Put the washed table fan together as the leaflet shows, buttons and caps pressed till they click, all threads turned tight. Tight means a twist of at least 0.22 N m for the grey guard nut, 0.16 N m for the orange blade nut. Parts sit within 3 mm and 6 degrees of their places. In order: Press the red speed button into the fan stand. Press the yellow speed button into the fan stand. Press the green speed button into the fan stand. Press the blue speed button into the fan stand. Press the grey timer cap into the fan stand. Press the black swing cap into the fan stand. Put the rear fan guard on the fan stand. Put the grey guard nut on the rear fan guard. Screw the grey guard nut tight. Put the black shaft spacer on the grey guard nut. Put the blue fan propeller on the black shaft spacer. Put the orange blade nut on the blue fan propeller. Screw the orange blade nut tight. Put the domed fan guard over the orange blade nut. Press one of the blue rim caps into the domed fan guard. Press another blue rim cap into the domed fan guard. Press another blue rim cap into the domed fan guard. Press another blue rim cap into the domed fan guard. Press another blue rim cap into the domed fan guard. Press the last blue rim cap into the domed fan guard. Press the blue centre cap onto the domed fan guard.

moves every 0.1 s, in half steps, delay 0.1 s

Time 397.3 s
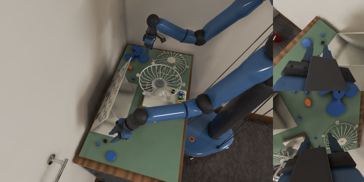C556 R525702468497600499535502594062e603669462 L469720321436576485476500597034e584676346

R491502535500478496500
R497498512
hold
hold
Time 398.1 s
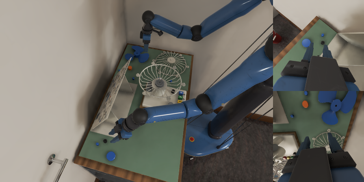C556 R523703477500600500515500599062e599666466 L469720322436576485476500597034e584676346

hold
hold
hold
R500502500 L500502500
R500512500e500514500 L500512500e500514500
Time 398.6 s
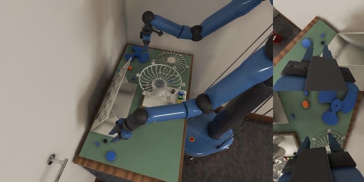C556 R523704477500600500515500599062e599666466 L469720321436576485476500597034e584676346

R500528500e500532500 L500528500e502532500
R500542500e500542500 L502542500e502542500
R500548500e502544500 L500548500e502542500
R500548500e502544500 L500548500e500542500
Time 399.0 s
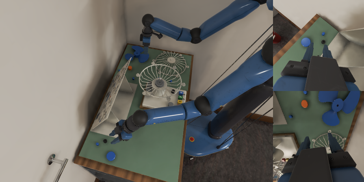C556 R522711477500600500515500599062e599674466 L469727321436576485476500597034e584684346

R500540500e500542500 L500540500e500542500
R502526500e498536500 L500526500e500538500
hold
hold
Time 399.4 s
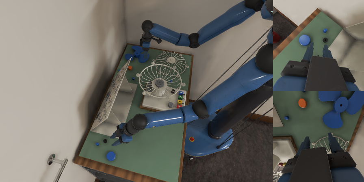C556 R523719477500600500515500599062e599681466 L468735321436576484476500597034e584692346

hold
hold
hold
L484500506
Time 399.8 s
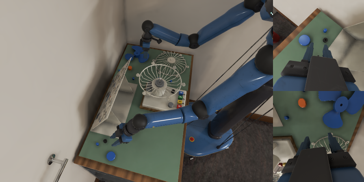C556 R523719477500600500515500599062e599681466 L469735321436576485476500597034e584691346

L467500511
L451500515
L445500517
L453498517
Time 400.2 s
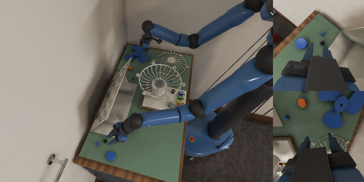C556 R523719477500600500515500599062e599681466 L462735323436576484476500597034e578687346

L469498511
L486498503
L496498500
hold
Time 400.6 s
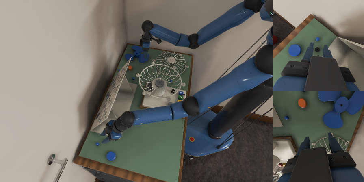C556 R522719477500600500515500599062e599681466 L454735326437576484476500597034e570682346

hold
L500516502
L500532502
L500540502
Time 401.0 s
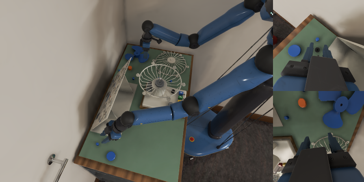C556 R523719477500600500515500599062e599681466 L454736326436576484476500597034e570682346

L502544502
L502534500
L500518500498500500466
L500508500
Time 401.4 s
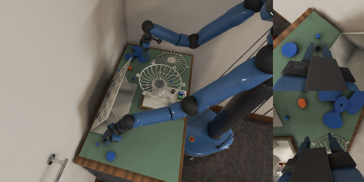C556 R523719477500600500515500599062e599681466 L454745326437576485476500597034e568680346

L502502500500500500500
hold
hold
L500500500
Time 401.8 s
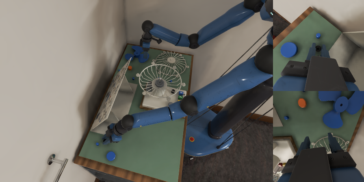C556 R523719477500600500515500599062e599681466 L454746326436576484476500597021e568680346

hold
hold
hold
L502476500
L504450502
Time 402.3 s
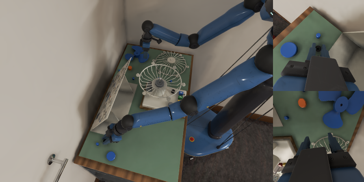C556 R523719477500600500515500599062e599681466 L454746326437576484476500597021e568680346

L513432511500502498500
L528422523502504496500
L548420540502504498500
L565426554500506498500
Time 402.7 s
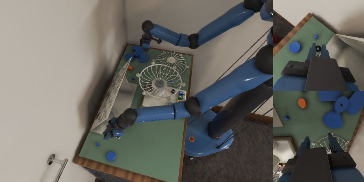C556 R522719477500600500515500599062e599681466 L459730330437577486478500598021e574685347

L572432561500506496500
L572432563500506496500
L570432564500506498500
L566430564500506498500
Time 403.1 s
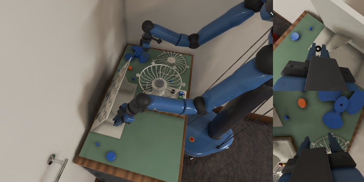C556 R523719477500600500515500599062e599681466 L475714343438578488482501598021e586692352

L565428566500508498500
L563428566500508498500
L565432568500508498500
L567434572500510500500
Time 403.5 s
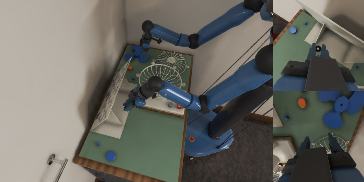C556 R523719477500600500515500599062e599681466 L489699358438578491488501599021e592696357

L571444574500510500500
L577454575500508500500
L581462575500508502500
L585472574502508502500
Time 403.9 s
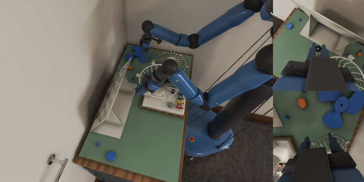C556 R523719477500600500515500599062e599681466 L506687374437577495495502600021e597697362

L588482576502506502500
L590492576500506502500
L587502572500506502500
L583508566
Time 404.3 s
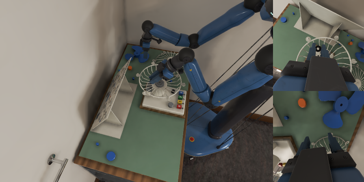C556 R523719477500600500515500599062e599681466 L527684392435576499500501600021e610700365

L565510552502504500500
L542508536
L520506518500502500500
R498500500
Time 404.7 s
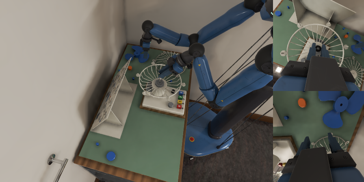C556 R523719477500600500515500599062e599681466 L537685400434575501502500600021e615701365

hold
hold
hold
L500504500
L500508498
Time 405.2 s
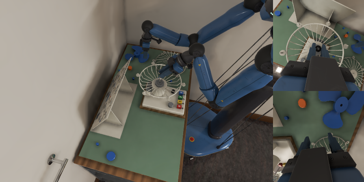C556 R522719477500600500515500599062e599681466 L538685400434576501502500600021e616701365

L500510498
L502512498
L502512500
L500510500
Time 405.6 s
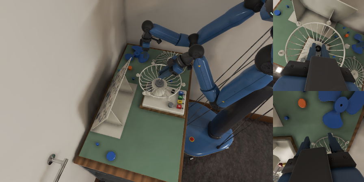C556 R522719477500600500515500599062e599681466 L538688400434576501502500600021e618702363

L500510500
L500510500
L500510500
L500512500
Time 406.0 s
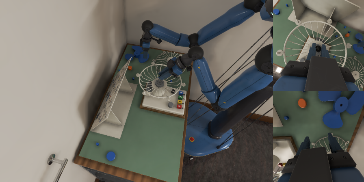C556 R522719477500600500515500599062e599681466 L537690400434575501502500600021e619702362

L502512500
L502510500
L500510500
L500510500
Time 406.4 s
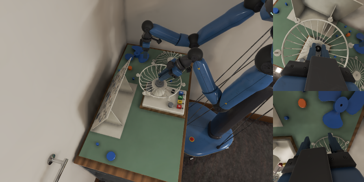C556 R522719477500600500515500599062e599681466 L538693400434575501502500600021e621702361

L500510500
L500510500
L500510500
L502510500
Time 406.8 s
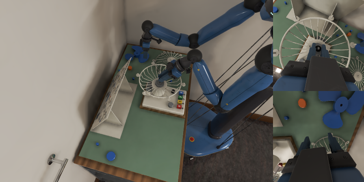C556 R522719477500600500515500599062e599681466 L537695400434575501502501600021e622702359

L502510500
L500510500
L500512500
L500512500
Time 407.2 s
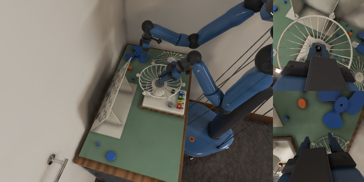C556 R522719477500600500515500599062e599681466 L537698400434575501502500600021e623703358

L500510500
L500510500
L502510500
L502510500
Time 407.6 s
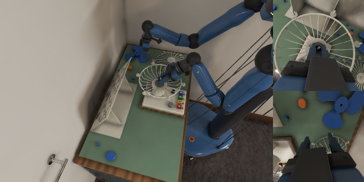C556 R522719477500600500515500599062e599681466 L537700400434575501502500600021e625703357

L500506500
hold
hold
R492508517500492504503
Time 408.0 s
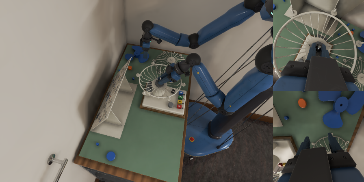C556 R522719477500600500515500599062e599681466 L537701400434575501502500600021e625703356

R482516538501482510500 L500500500500500500510
R467524559500464526500 L500500500500500500507
R456530570500450542500 L500496500
R455530571495446549500 L500484500
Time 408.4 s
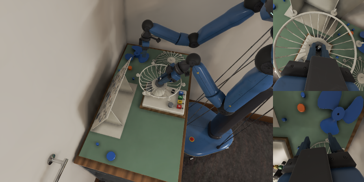C556 R517723486486599498494501600065e602683471 L537701400434575501502500600027e625703356

R456526564489446549500 L500466500
R464526560486452544500 L502446500
R467522555487460533500 L500432498
R474516545492472521500 L501438492500498498500
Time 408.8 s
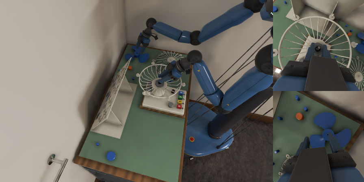C556 R508729500459589479457501590065e605682482 L538692400434575501502500600028e619702362

R483512532497484510500 L502454478500494496500
R493506515499492506500 L503486449498490496500
L505518421497488494500
L497528402497486492500
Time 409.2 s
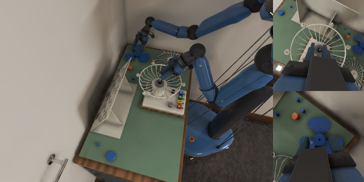C556 R505732506455585472447500585065e603679486 L538685395436577498498501600028e616701364

L486524393497486490500
L477518390499488490500
L475512390501488492500
L481512387502490498500
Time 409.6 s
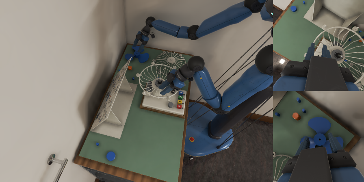C556 R505731506454584472447500585065e603679486 L536690372442581492489502599028e619702358

L489518389500492504500
L502526393499494510500
L511532403499494512500
L511530429499496510500
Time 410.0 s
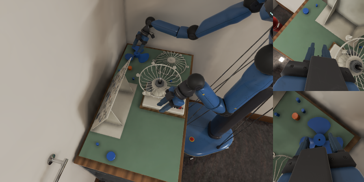C556 R505732506454584472447500585065e603679486 L533696345440579489482500598028e629703354

L508522455499498508500
L504512480
hold
hold
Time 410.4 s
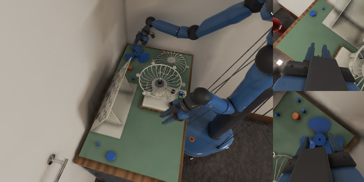C556 R505732506454584472447500585065e603679486 L535700336437577488481500598028e635702356

hold
R500514498
R500530498
R500542500500500498500 L500500500
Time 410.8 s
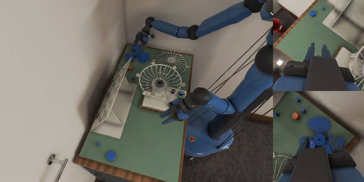C556 R505734506455584472447500585065e603679486 L535700336437577488481500598028e635702356

R500544500
R500534500
R502520500500500500460
R502508500500500500460
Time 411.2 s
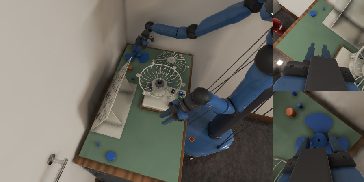C556 R505742506455585472447500585065e601677487 L535700336437577488481500598028e635702356

R502502500500500500460
hold
R500500500500500500460
R500500500500500500490
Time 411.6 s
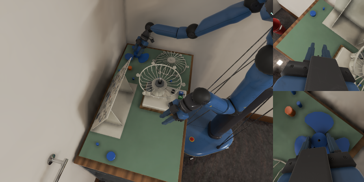C556 R505743506455585472447500585053e601677487 L535700336437577488481500598028e635702356

R500500500500500500490
R500500500500500500490
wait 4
R500476500
R502450498
R509424487
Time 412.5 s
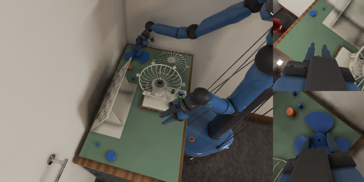C556 R505739506455585472447500585053e602678486 L535700336437577488481500598028e635702356

R519406472
R532402453
R542408438
R547412429
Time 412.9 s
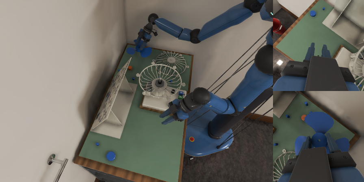C556 R512717496455585472447500585053e609685480 L535700336437577488481500598028e635702356

R547414425
R545414423500500502500
R543414424
R538416418498498504500
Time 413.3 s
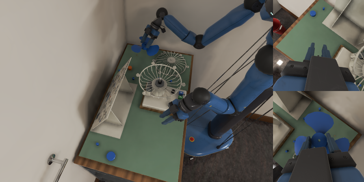C556 R521700482454585473448498585053e613689475 L535700336437577488481500598028e635702356

R536422412498498504500
R533432402498498504500
R528444395498498504500
R523460387498498504500
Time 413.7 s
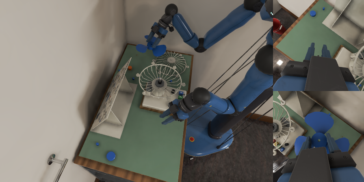C556 R529683459451583472447497585053e614691466 L535700336437577488481500598028e635702356

R519474380496500504500
R514486378
R512494378
R512500378498498500500
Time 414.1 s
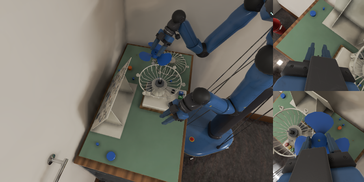C556 R532680436449581472447497585053e615692457 L535700336437577488481500598028e635702356

R512504378498498498500
R515506382499500494500
R516506390499500492500
R512506414501498492500
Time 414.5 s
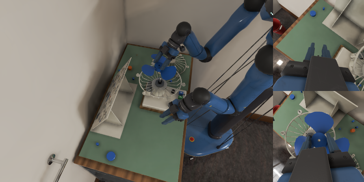C556 R536681407452583471447499585053e615691442 L535700336437577488481500598028e635702356

R508504441501498494500
R505500471
hold
R500498502500500500500
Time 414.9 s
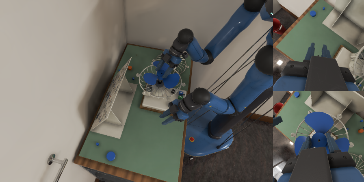C556 R537682398455585472447500584053e614689438 L535700336437577488481500598028e635702356

hold
hold
R502504502500498500500
R502508504500494500500
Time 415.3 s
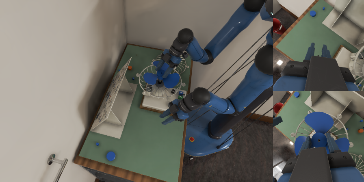C556 R537682399455585471446500584053e614689438 L535700336437577488481500598028e635702356

R500510504
R500510502
R502510500
R502510498
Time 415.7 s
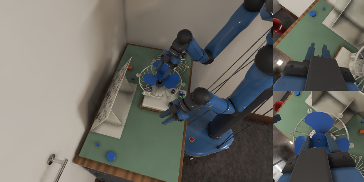C556 R537684399456585470444500583053e616690439 L535700336437577488481500598028e635702356

R500510498
R500510500
R500510502
R500510502
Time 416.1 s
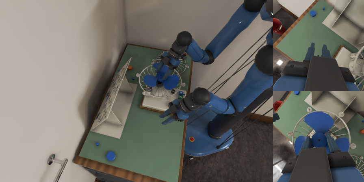C556 R537687399456585471444500583053e617691440 L535700336437577488481500598028e635702356

R502510500
R502510500
R500510500
R500510500
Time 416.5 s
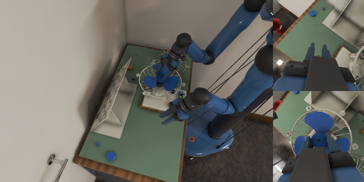C556 R537690399456585471444500583053e618692441 L535700336437577488481500598028e635702356

R500510500
R502510500
R502510500
R500510500
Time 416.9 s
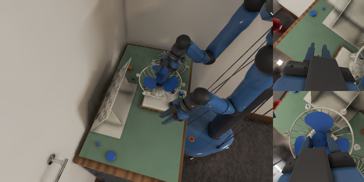C556 R537692399456585471444500583053e620693441 L535700336437577488481500598028e635702356

R500510500
R500510502
R500510502
R500508500
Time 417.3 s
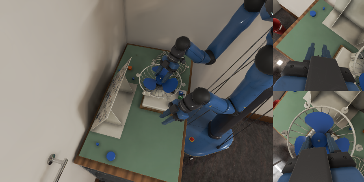C556 R537694399456585470444500583053e621693442 L535700336437577488481500598028e635702356

R500506500
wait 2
R502500500
R502500500500500500510
R500500500500500500508
